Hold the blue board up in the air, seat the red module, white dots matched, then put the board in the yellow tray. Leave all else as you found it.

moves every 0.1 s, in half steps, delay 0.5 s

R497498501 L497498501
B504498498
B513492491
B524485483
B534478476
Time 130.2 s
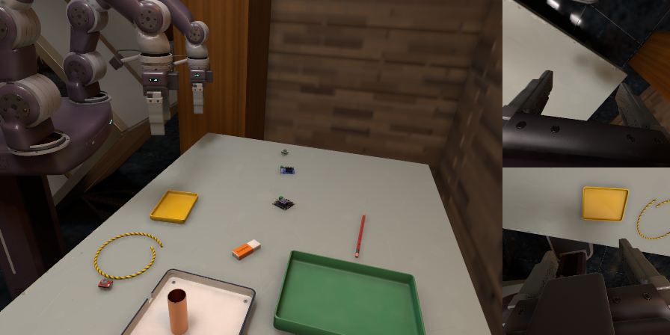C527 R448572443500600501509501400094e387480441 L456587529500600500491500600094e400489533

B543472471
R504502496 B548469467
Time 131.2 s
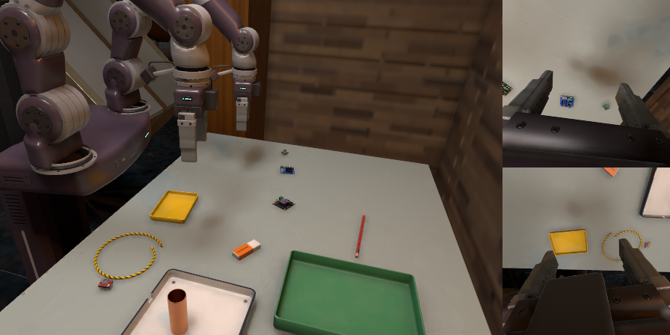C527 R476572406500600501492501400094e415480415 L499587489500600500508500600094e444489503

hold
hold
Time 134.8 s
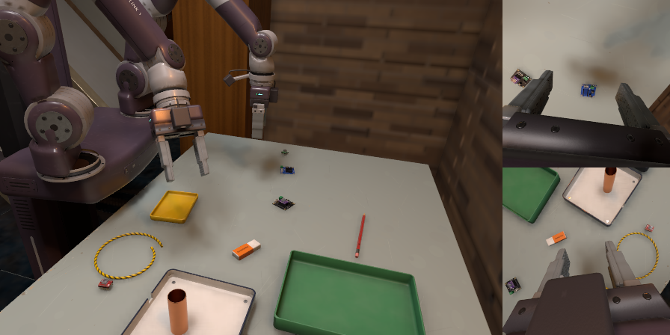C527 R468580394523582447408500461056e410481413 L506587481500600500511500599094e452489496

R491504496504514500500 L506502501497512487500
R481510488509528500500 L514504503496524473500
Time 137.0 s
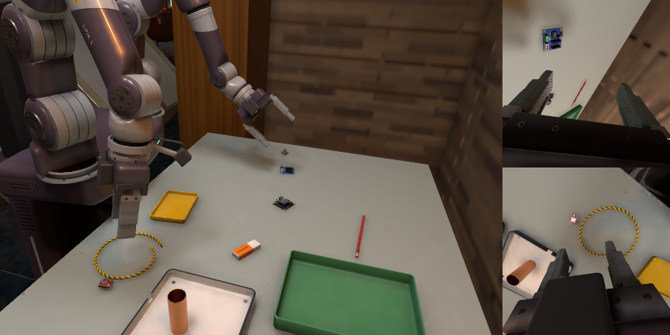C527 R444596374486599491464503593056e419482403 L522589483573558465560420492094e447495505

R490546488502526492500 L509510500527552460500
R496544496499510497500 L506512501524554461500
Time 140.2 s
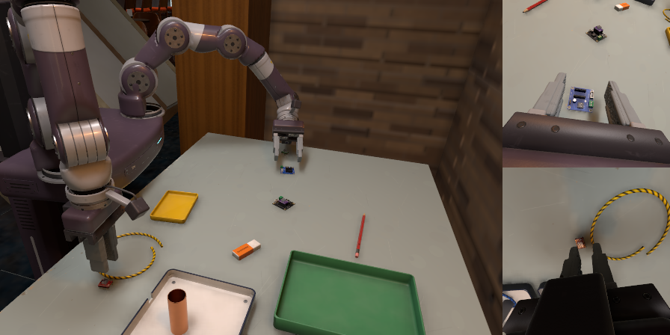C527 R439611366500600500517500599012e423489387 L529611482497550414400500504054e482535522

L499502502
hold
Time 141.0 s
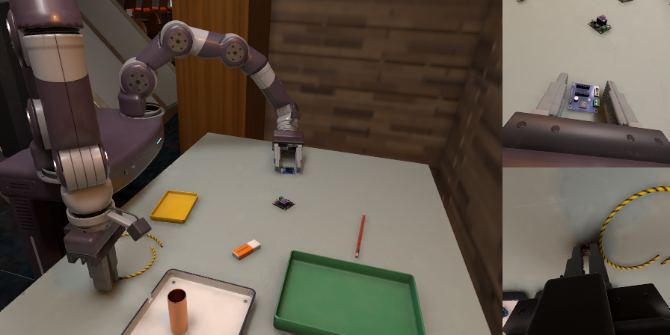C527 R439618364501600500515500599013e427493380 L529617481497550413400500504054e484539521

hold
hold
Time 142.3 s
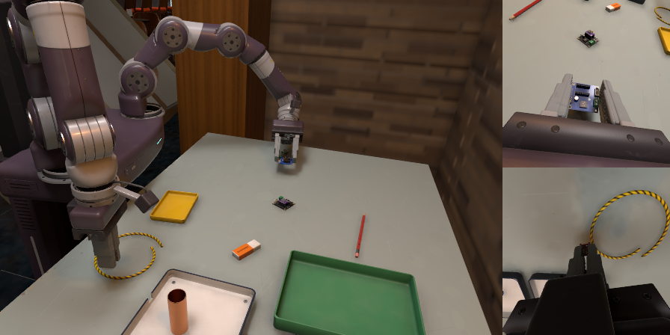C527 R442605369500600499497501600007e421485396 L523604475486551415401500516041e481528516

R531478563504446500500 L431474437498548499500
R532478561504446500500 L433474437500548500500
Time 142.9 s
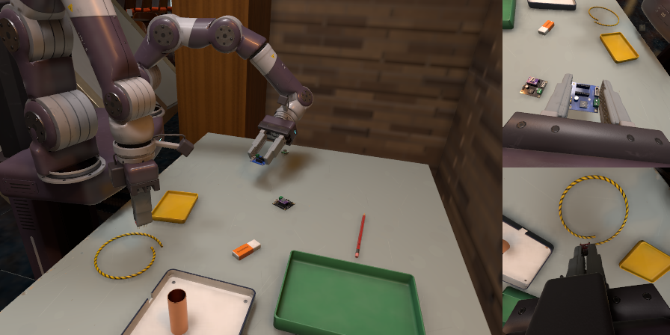C527 R452598389500600498440501580007e417482407 L501596454444550434424500564041e480525497

R532478561504444502500 L479490483497516501500
R533476563502446501500
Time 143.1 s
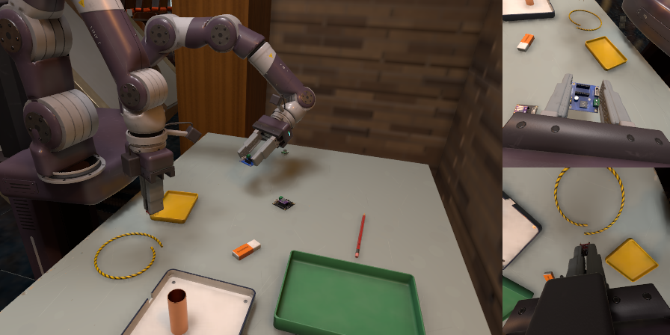C527 R456595396500600499425501566007e416481409 L494594447433551445437500577041e479524490

R531476563503446499500 L497498501500500500500
R531476563503446499500
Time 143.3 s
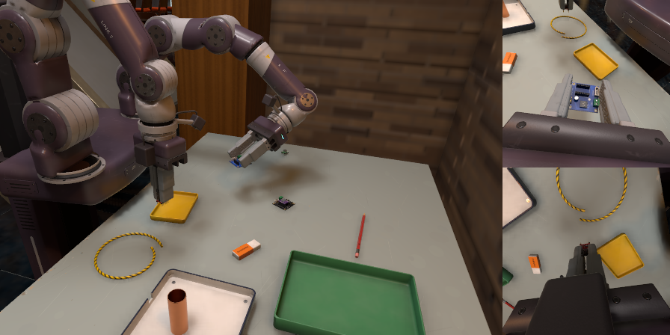C527 R460593403500600499413501549007e416481411 L488591440425551457450500587041e478524483

R532476561502446501500
R530478560502446501500
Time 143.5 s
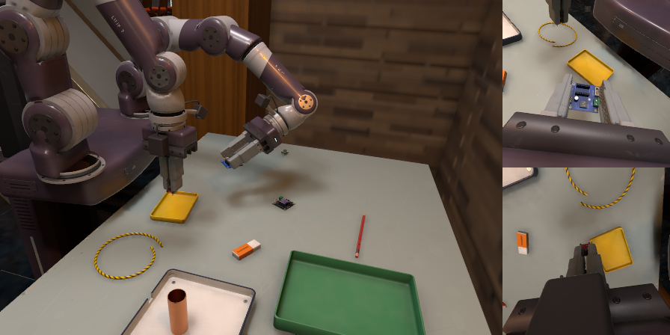C527 R463590409500600499405500530007e417481412 L484590437421550464459500591041e477525481

R526482551503456499500
R519486538503468499500
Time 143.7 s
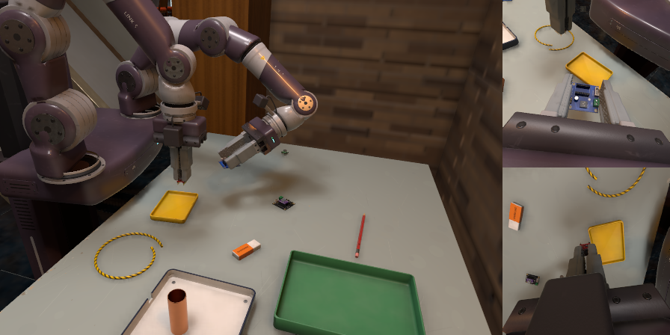C527 R467588416500600499400500510007e418481413 L484590437421550465459500591041e477525480

R508492520500482500500
R501496507500494500500
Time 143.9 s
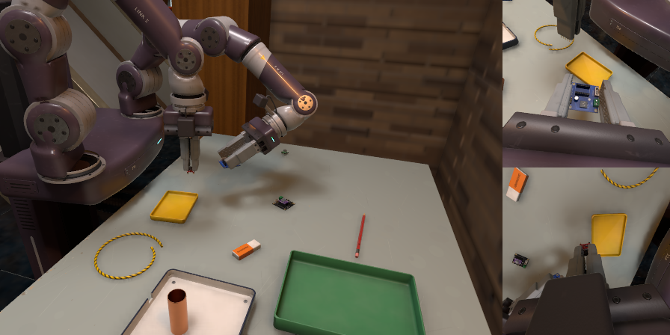C527 R470585423500600499401500489007e420481414 L484590437421550465459500591041e477525480

hold
hold
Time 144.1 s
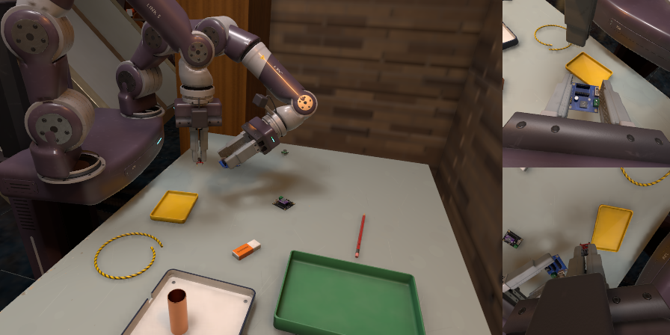C527 R474583429500600499405500470007e422481416 L484590437421550465459500591041e477525480

R511504505
R522508513502500501500
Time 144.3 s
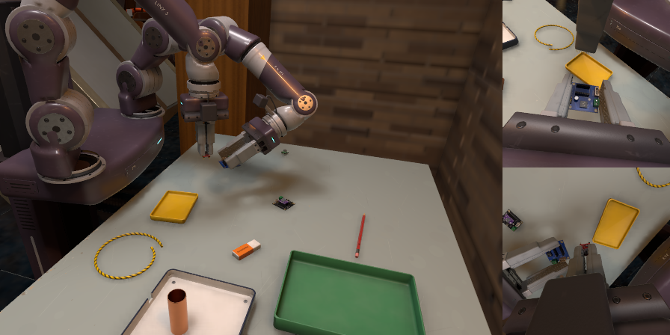C527 R475582432500600500408500460007e423482417 L484590437421550465459500591041e477525480

R528510516
R528510516503498499500
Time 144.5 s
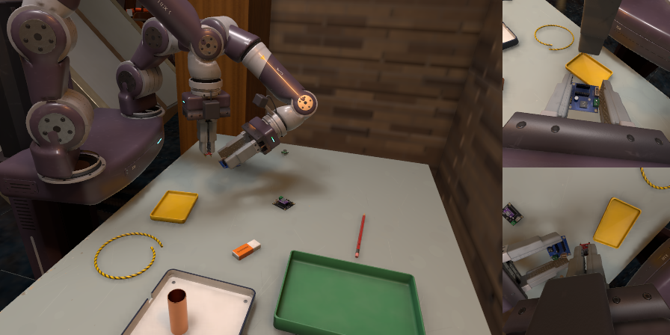C527 R475582433500600500409500459007e423482417 L484590437421550465459500591041e477525480

R525508517
R523508516
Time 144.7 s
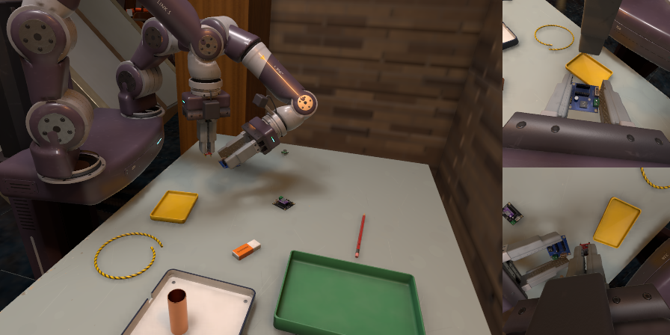C527 R476582433500600500409500459007e424482417 L484590437421550465459500591041e477525480

R519506512
R513504506
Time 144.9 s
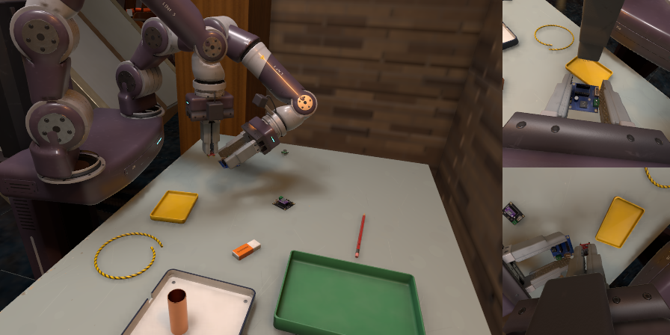C527 R479583435499600501409499459007e428483418 L484590437421550465459500591041e477525480

R507502504
R501502503
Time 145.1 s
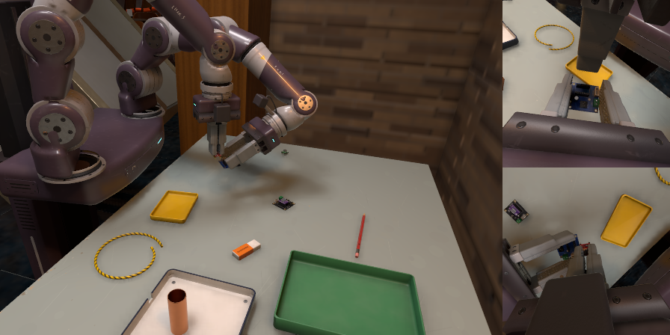C527 R482584436499600501409500459007e431484419 L484590437421550465459500591041e477525480

R499502502
hold
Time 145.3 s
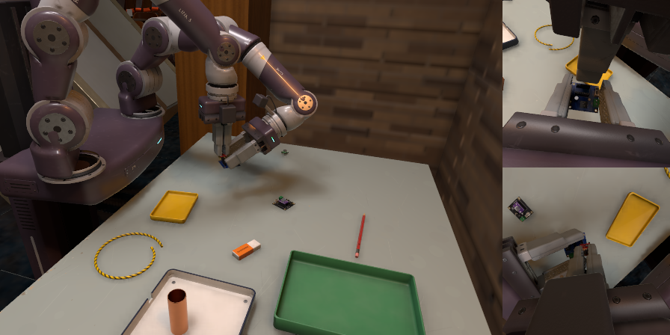C527 R485586438499600501409500459007e433485420 L484590437421550465459500591041e477525481

hold
hold
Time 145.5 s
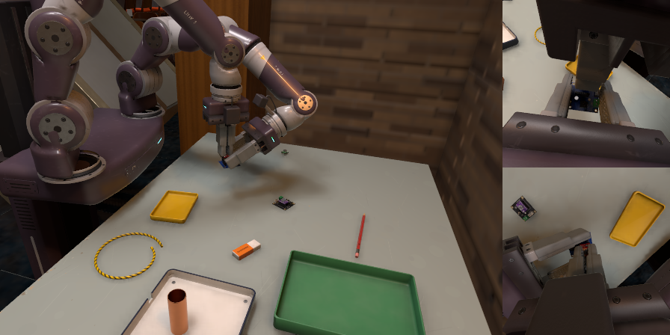C527 R486586438499600502409500459007e434485421 L484590437421550465459500591041e477525480

R496500500501500503500
hold
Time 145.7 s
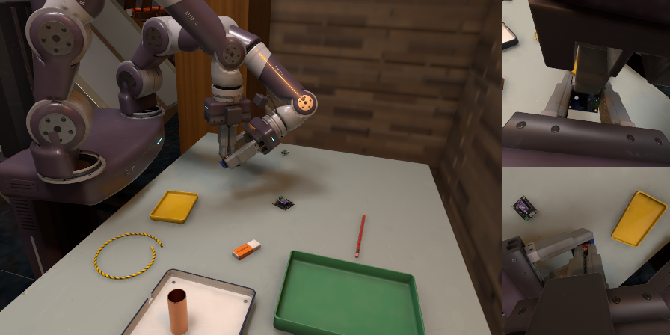C527 R486586439500600502409500459007e435485421 L484590437421550465459500591041e477525481

R497502501
R497504501
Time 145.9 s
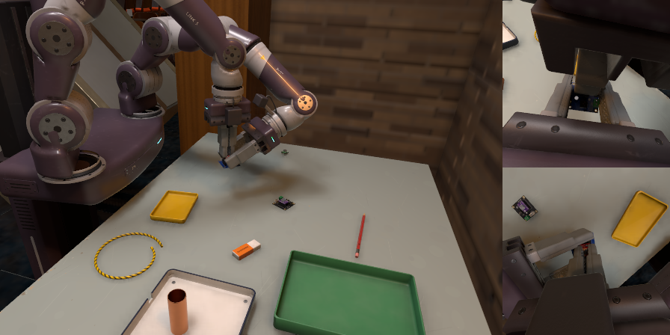C527 R486587439500600502409500459007e435486421 L484590437421550465459500591041e477525480

R497506501
R497508501 L499496502
R497510501 L499494502
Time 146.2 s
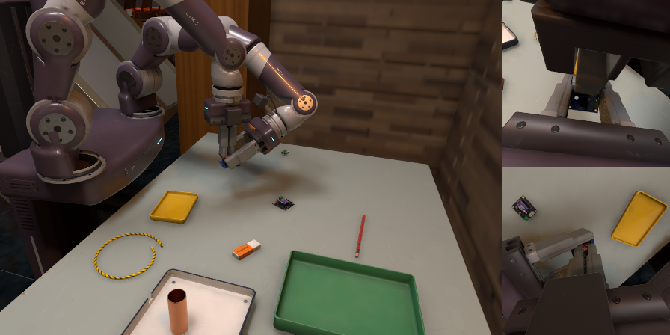C527 R486587439498600502409499459007e435486421 L484590437421550465459500591041e477525480

R497510501502500501500 L500492500497500501500
R498514499 L500490500
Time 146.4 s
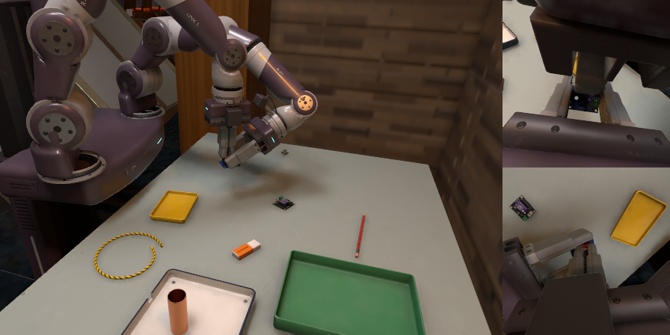C527 R486587439498600502409499459007e435486421 L484590437421550465459500591041e477525480

R497516501 L500488500
hold
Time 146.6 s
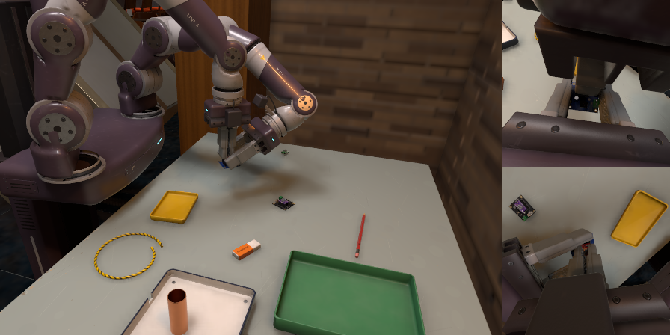C527 R486588439498600502409499459007e436486421 L484590437421550465459500591041e477525481

R496514500 L499488502
hold
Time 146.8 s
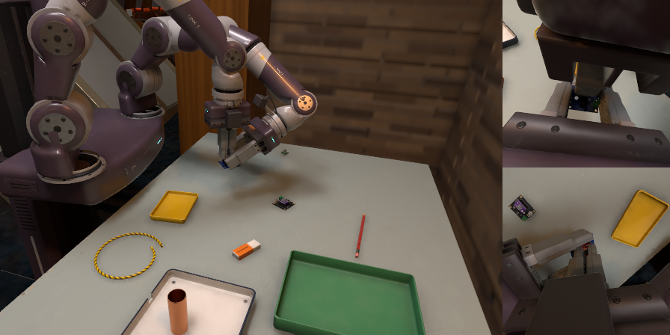C527 R486588439498600502409500459007e436486421 L484590437421550465459500591041e477525481

hold
R496506500 L500494500
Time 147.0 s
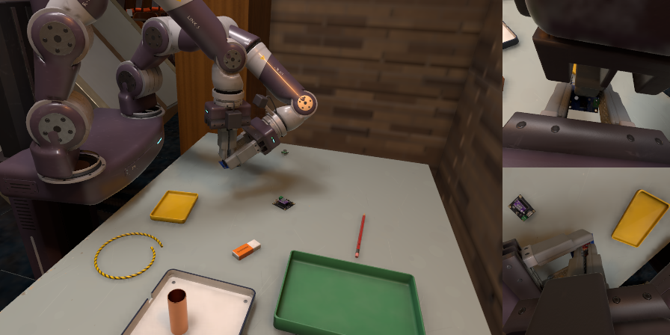C527 R486589439498600503409500459007e436486421 L484590437421550465459500591041e477524481

R496502500 L498496499
R496498500 L497500501500500500500
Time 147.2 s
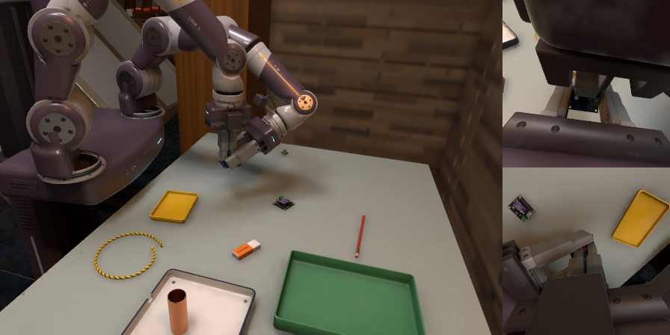C527 R486589439498600503409500459007e436486421 L484590437421550465459500591041e477524481

R497496501 L497502501
R497496501 L497504501
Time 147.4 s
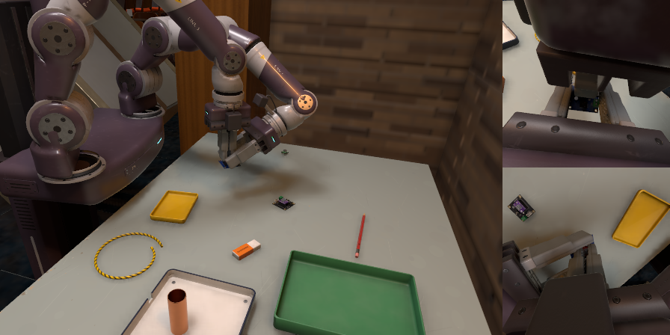C527 R486589439499600503409500459007e436486421 L484590437421550464459500591041e477524481

hold
R497494501498500499500
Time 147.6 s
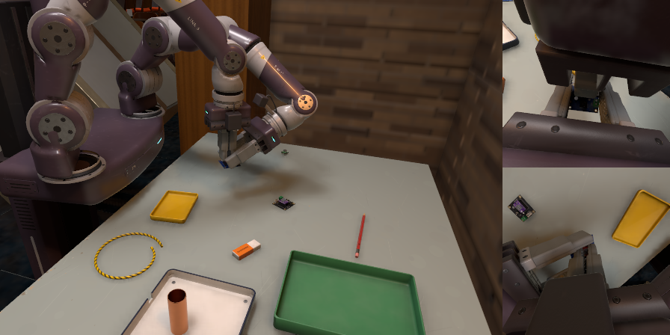C527 R486589439498600503409500459007e436486421 L484589437421550464459501591041e477525481

hold
hold
R497498501502500501500
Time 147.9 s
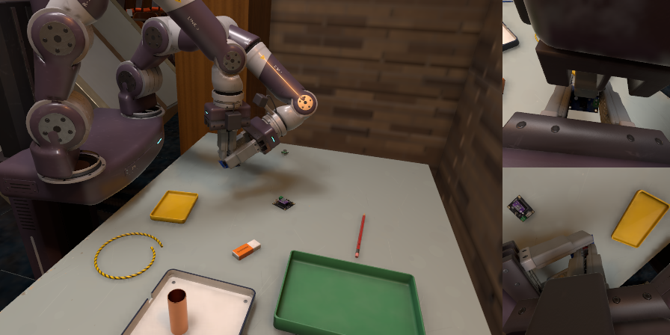C527 R486589439498600503409499459007e436486421 L484589437421549464459501591041e477525481

R497500501502500501510 L499502502
R497500501502500501508
R497498501
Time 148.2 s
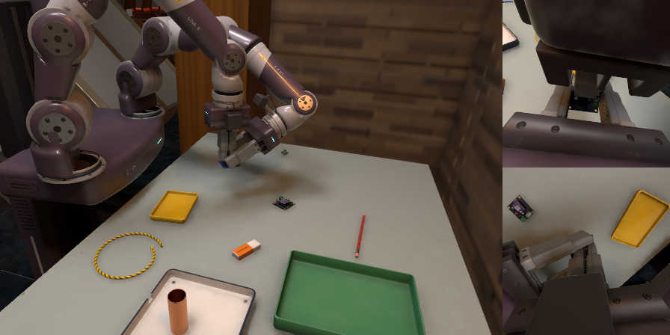C527 R486589439498600502409499459007e436486421 L484589437421549464459501591041e477525481

R498490499
R495482497
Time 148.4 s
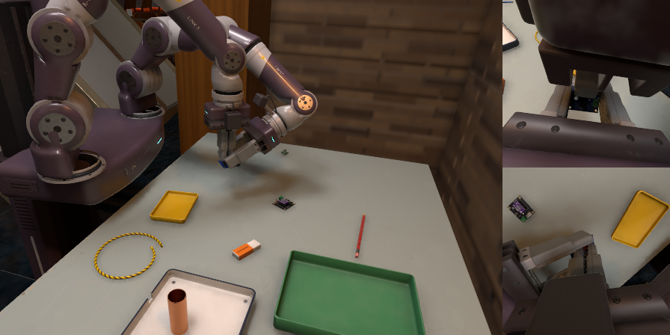C527 R486589439498600502409499459007e436486421 L484589437421549464459501591041e477525481

R473472487
R449464472
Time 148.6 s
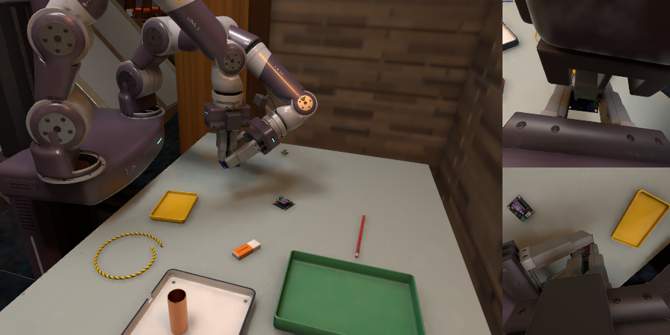C527 R486589439498600503409499459017e436486421 L484590437421550464459500591041e477525481

R439470447
R437484424
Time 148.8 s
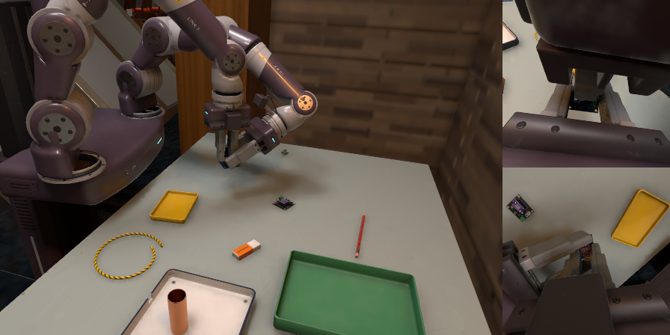C527 R486589439498600503409499459017e436486421 L484590437421550464459500591041e477525481

R441494412
R445498410 L495502497500504500500
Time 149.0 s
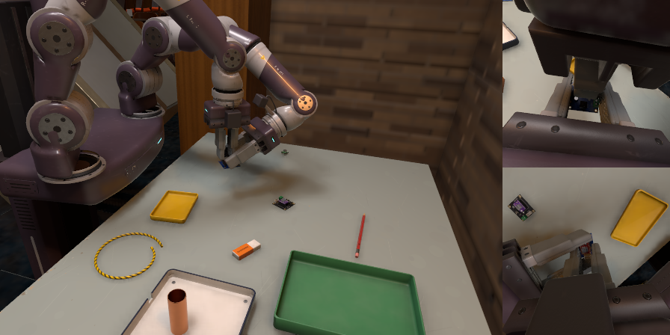C527 R485587438498600503409500459015e432485420 L484590437421550464459500591041e477525481

R445500410e455490487 L461518489500522500500
R443500409e462492492 L428534479500538500500
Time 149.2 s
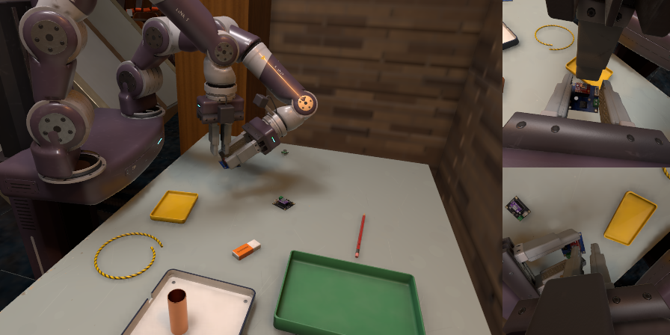C527 R479583434499600504409500459015e424482416 L484590437421550464459500591041e477525481

R444500407e468496497 L412542474501546498500
R445500410e476500504 L412544474499548497500
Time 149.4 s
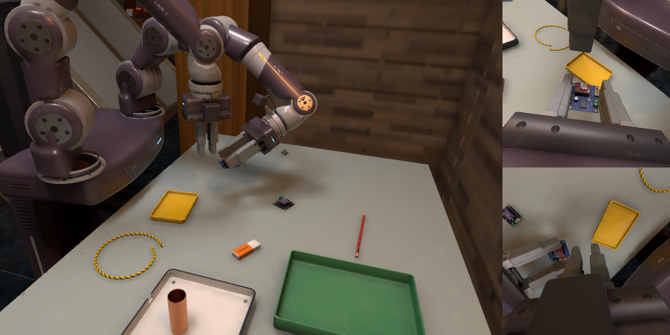C527 R473581425499600504409501459015e418481413 L484590437421550464459500591041e477525481

R454498426e487500504 L414542475498548499500
R466498447e496500503 L421540479500544500500
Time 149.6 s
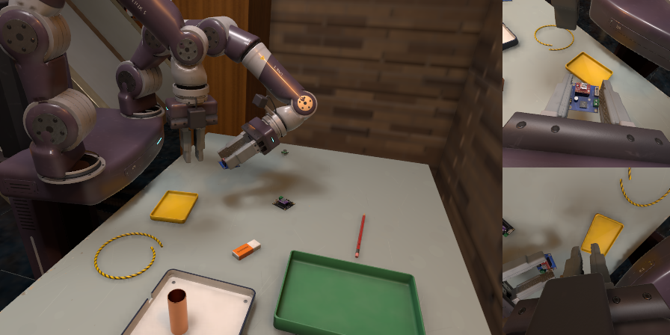C527 R467581415499600504409501459015e412480412 L483591436420550467462500593041e476526478

R480500472 L452524489500526500500
hold
